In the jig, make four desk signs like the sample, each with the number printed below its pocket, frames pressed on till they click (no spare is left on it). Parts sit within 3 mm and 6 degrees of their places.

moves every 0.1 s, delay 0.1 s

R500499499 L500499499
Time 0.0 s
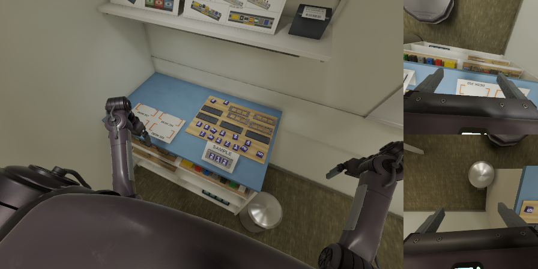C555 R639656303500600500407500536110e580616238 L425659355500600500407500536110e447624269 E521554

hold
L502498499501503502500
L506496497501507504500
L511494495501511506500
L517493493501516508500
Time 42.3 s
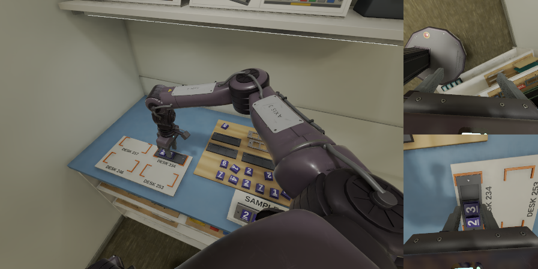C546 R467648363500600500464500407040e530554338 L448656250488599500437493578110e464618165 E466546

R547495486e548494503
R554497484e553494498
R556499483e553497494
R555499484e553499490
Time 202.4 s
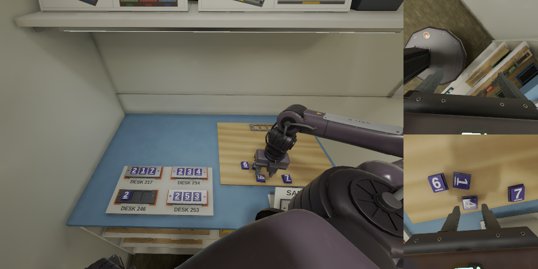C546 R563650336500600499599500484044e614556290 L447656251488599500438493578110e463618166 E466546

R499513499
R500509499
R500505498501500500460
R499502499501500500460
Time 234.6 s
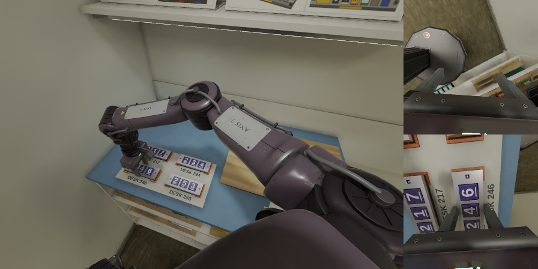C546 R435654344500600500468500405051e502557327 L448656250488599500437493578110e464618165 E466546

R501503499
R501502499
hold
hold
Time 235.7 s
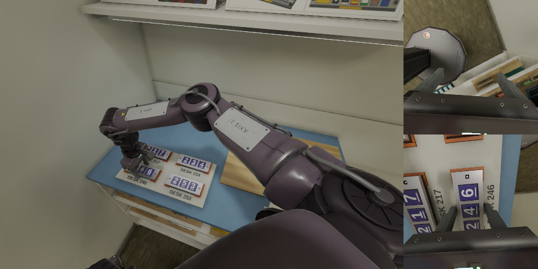C546 R435655344500600500468500405059e502557326 L448656250488599500437493578110e463618165 E466546

R501489499
R502469500500499500500
R503440501500497500500e507458503
R507432502500491500540e511450502
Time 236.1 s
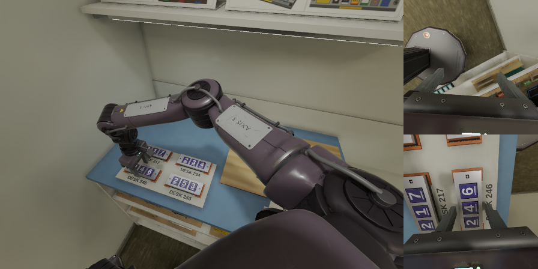C546 R435649344500600500468500405059e503554327 L448656250489599500437493578110e464618165 E466546

R515448503500481500540e514458501
R522469507500470500540e517466502
R528485511500461500540
R531493512499456499540
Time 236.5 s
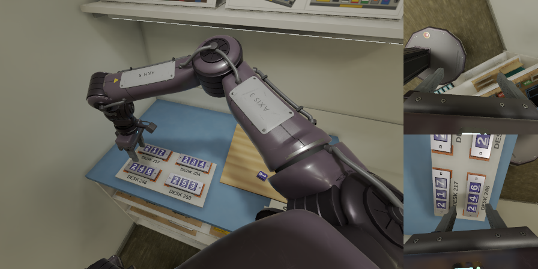C546 R441625346500600501496501400064e510533329 L448655250489599500437493578110e464618166 E466546

R533497512500454499531
R532498512500453500500
R532499511500453500500e525493505
R528499510500458500500e524501507
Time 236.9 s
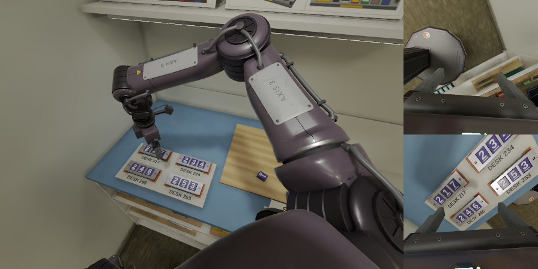C546 R454624351500600500562500421110e522527331 L448655250488599500437493578110e464618165 E466546

R523500508500466500500
R516500505500477500500
R508499502500487500500
R503499500500494500500e502504502
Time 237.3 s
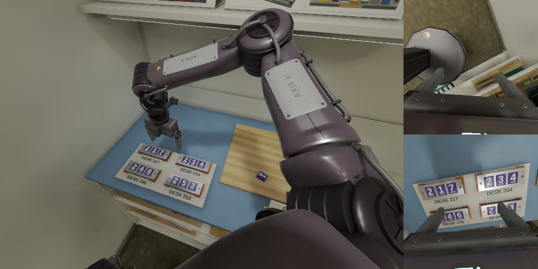C546 R464624355500600500593500463110e531526333 L448655250488599500437493578110e464618165 E466546

hold
hold
hold
hold
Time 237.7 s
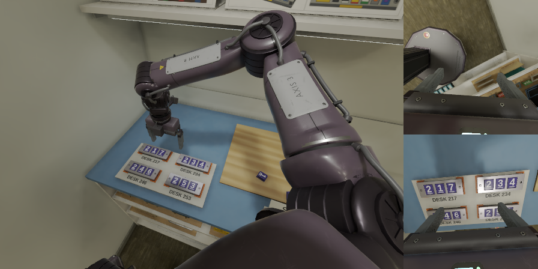C546 R465624356500600500595500468110e532526334 L448655250488599500437493578110e464618165 E466546

hold
hold
hold
R500499499
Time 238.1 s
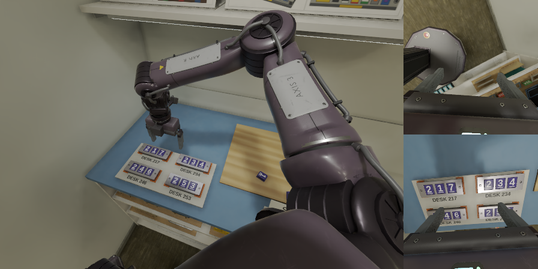C546 R465624356500600500595500468110e532526334 L448655250488599500437493578110e464618165 E466546

hold
hold
hold
hold
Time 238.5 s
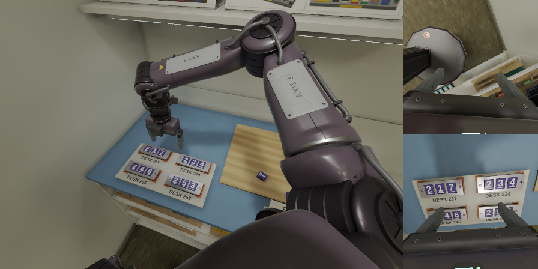C546 R465624356500600500595500467110e532526334 L448655250488599500437493578110e464618165 E466546

done
